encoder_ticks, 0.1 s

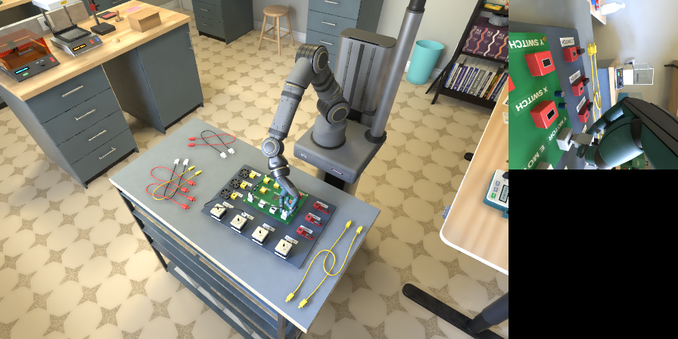R joints 34 21 30 119 72 38 -171, 504 84 911, 60 8 -79, -5 100 7, 5, tips 13 27 104, 13 52 105, 6 37 52. Torso joints 510. Base. Camera 1006 405 1758, -51 -45 -73, -62 78 -5
2431,2289,2389,3406,2869,2482,104,5,13,27,104,13,52,105,6,37,52,510,0,0,2048

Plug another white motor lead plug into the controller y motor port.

2431,2288,2387,3404,2865,2483,108,0,15,41,100,16,35,99,6,38,52,510,0,0,2048
